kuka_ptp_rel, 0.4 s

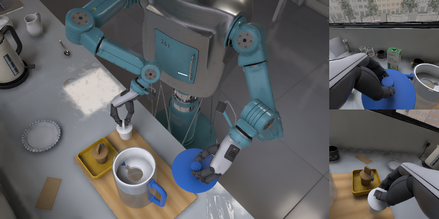R joints 100 4 -110 112 -126 102 -8, 452 -2 944, 34 25 -91, 59 -80 0, 3, tips 15 37 124, 21 54 126, 4 56 125. L joints 34 38 13 121 51 -99 54, 501 332 1082, 23 -54 -81, -91 -42 3, 23, tips 16 -26 124, 20 -65 125, 4 -62 125. Torso joints 305. Camera 862 456 1860, -48 -33 -81, -59 81 3

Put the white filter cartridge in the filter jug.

R: PTP_REL {A1 9.51, A2 3.25, A3 7.84, A4 -0.65, A5 4.94, A6 -6.10, A7 -17.73}
R: GRIP(0.0)
L: GRIP(8.2)
